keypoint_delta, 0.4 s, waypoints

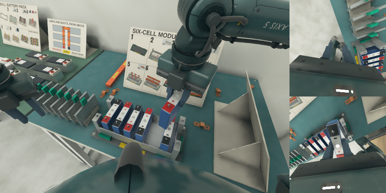R 85 260 232, 1 100 6, 80 3 -60, 27. L -327 311 214, 0 100 1, 82 0 57, 33. Base. Head -5 47. Camera 491, 0 73 68, 100 0 0

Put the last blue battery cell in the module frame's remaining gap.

R457539507517503465482500506 L500500500500499500500499500 B500500500
